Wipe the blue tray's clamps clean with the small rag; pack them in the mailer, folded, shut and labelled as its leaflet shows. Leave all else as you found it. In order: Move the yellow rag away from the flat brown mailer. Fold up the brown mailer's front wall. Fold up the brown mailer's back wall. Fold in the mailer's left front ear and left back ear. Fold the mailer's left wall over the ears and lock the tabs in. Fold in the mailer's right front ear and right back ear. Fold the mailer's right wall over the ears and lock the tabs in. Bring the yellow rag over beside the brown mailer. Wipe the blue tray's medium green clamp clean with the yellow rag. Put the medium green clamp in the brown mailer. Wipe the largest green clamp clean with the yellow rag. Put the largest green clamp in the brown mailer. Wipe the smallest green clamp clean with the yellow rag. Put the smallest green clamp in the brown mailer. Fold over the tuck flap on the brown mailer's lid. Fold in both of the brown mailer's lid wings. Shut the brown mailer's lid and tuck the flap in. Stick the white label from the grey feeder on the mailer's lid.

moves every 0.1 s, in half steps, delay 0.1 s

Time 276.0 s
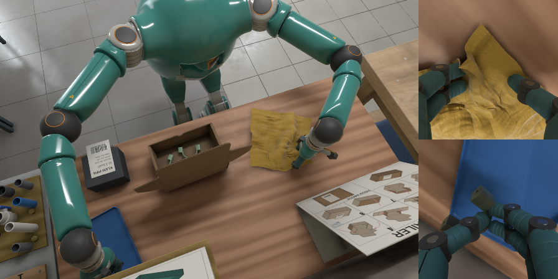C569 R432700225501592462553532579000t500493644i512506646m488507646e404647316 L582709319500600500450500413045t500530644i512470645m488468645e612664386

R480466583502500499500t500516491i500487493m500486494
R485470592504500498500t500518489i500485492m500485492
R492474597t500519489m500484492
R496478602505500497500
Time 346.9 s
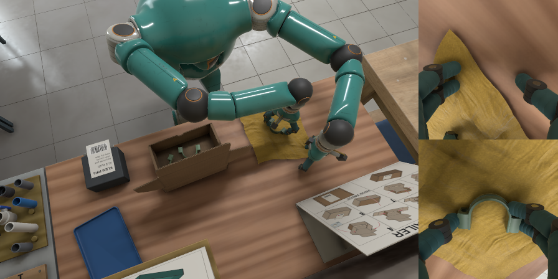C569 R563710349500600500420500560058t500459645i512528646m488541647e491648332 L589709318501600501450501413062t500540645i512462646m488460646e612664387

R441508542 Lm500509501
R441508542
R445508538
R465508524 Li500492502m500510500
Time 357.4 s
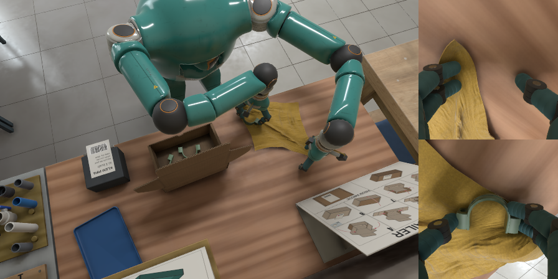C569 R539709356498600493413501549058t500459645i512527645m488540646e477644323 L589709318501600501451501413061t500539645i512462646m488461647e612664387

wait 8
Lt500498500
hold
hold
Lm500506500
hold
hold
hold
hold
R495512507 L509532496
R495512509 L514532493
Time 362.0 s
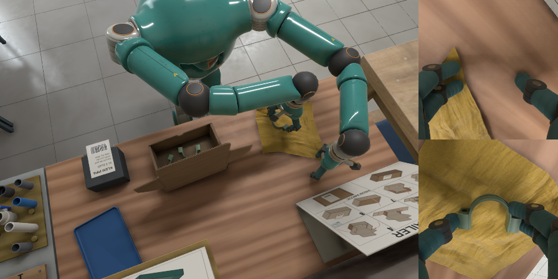C569 R567704348499600501434499575058t500460645i512529646m488541647e493644335 L598709311501600501451501413060t500539645i512461647m488464646e609663383

R554530474497516499500 Lm500496501
R527528487497508499500
R500520504499518498500
R481510520500536500500 Li500504501m500495501
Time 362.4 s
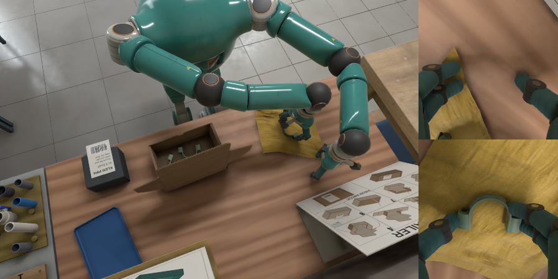C569 R576710345500600500445500584058t500460645i512529646m488541647e501649345 L598709311501600500451501413060t500539646i512461646m488464646e609663383

R469506528500548500500
R468506531500550500500 Lm500495502
R468506531500550500500
R468506531501552502500 Lm500494502
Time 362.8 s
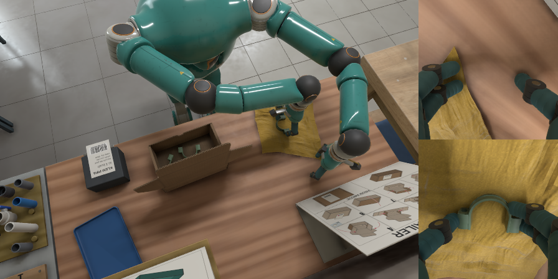C569 R569710352500600499479501598058t500460645i512529646m488541647e496647338 L598709311501600500451501413060t500539646i512461646m488464646e609663383

R467506532503552501500 Li500505501
R467506534503550501500
R468506531501550502500 Lm500493502
R467506532501550502500 Lt500501500i500506501
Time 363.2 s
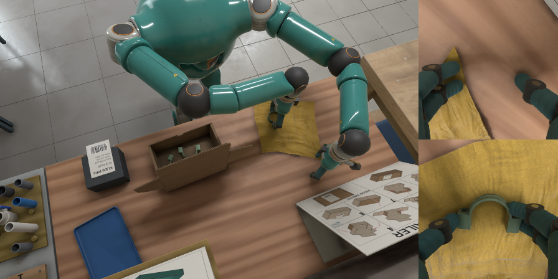C569 R562710358500600500512500599058t500460645i512529646m488541647e492645335 L598709311500600501451501413060t500539646i512461646m488463646e609663383

R467506534502550499500
R469508533502550499500 Lm500492502
R478506519501534502500
R491506509 Li500506501
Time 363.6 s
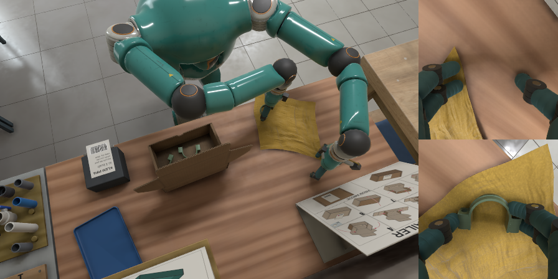C569 R555709365501600500547500588058t500460645i512529646m488541647e489642332 L598709311501600501451501413060t500539645i512461647m488463646e609663383

R500508500501502502500 Lm500491502
hold
Li500507501
Lm500490502
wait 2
Lm500490502
hold
Lm500489502
Li500508501
hold
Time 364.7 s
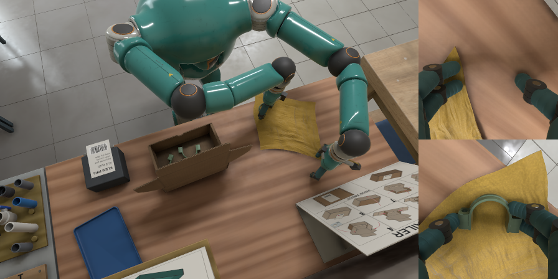C569 R555709366500600500550500587058t500460645i512529646m488542647e489641332 L598708311501600501451501413060t500539645i512461647m488462647e609663383

hold
Li500508500
hold
hold
Li500508500m500489501
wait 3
R505486496
R512468488
R539468461500506500500
R567480436500512500500
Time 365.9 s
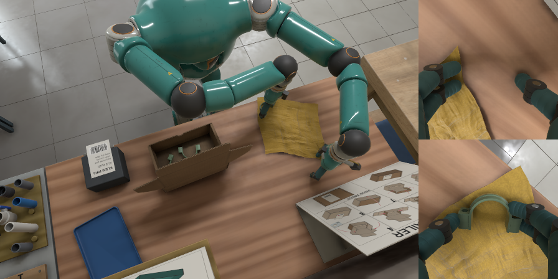C569 R556705364500600500550500587058t500460645i512529646m488542647e490639333 L598709311501600501451501413061t500539645i512462647m488461646e609663383

R578494427501512502500
R578504427500512500500
R562512441500510500500 Lm500490502
R546516458499508498500
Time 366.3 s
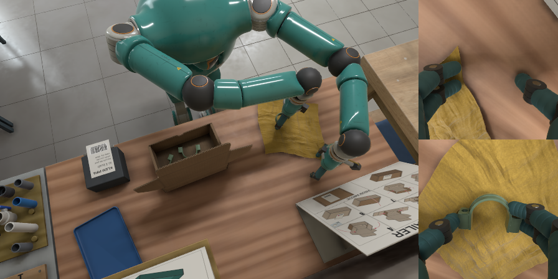C569 R570703350499600500557500582058t500460645i512529646m488542647e497642340 L598709311501600501451501413061t500539645i512462647m488461646e609663383

R537518466499506498500
R535518467498506501500
R532518469498504501500
R523522478499504498500 Li500507500m500491502
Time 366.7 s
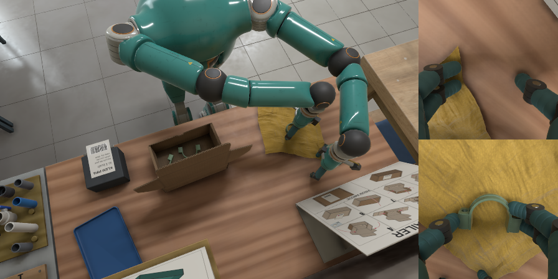C569 R578707342499600501562500579058t500460645i512529646m488542647e505648351 L598709311501600501451501413060t500539645i512462647m488461647e609663383

R512524488499506498500
R498516501
R486508513
R479508521
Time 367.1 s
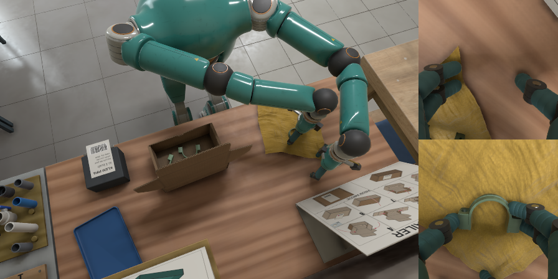C569 R580710341500600500564500577058t500460645i512529646m488542647e506650351 L598709311501600501451501413060t500539645i512462647m488462647e609663382

R476508523
R470508530501496502500 Lt500500501
R458508541501492502500
R451508546501482502500 Li500506500
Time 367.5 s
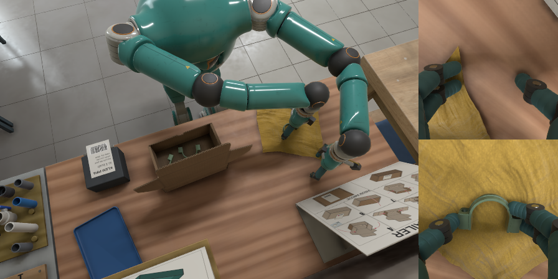C569 R575710346501600499563500578058t500460645i512529646m488542647e501647344 L598709311500600501451501413060t500539646i512462647m488462647e609663382

R449508547502470504500
R455508544502452504500
R459508540501434502500
R466508535501426502500 Lt500501500m500492502
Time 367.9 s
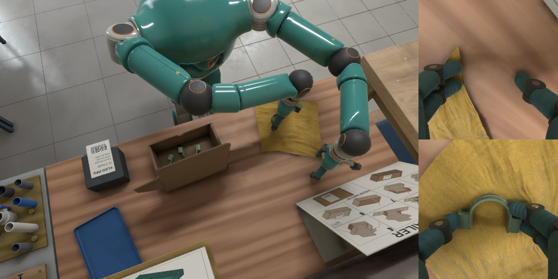C569 R564710357501600499538501592058t500460645i512529646m488542647e492644335 L598708311500600500451501413060t500539646i512462647m488461647e609663383

R469508533502422504500
R473508527502420504500 Lt500501499
R477510522502418504500
R481508520502418504500
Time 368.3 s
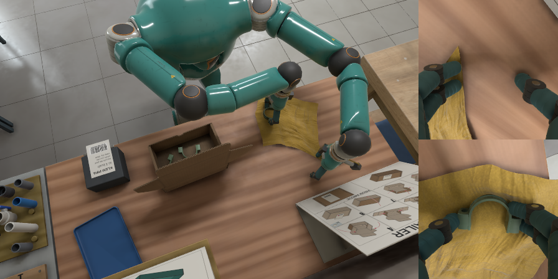C569 R558710362501600499482501598058t500460645i512529646m488541647e490644332 L598709311500600501451501413060t500539645i512462646m488461647e609663382

R484508517502420504500
R486508513501422502500
R489510510499424503500 Li500505500
R492510506500448504500
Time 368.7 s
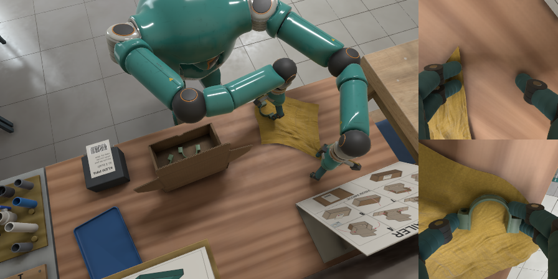C569 R555710365501600500436501577058t500460645i512529646m488541647e489645331 L598709311500600501451501413061t500540645i512462646m488462647e609663382

R494510505502478504500 Lm500492501
hold
Lt500500501
Lt500500501
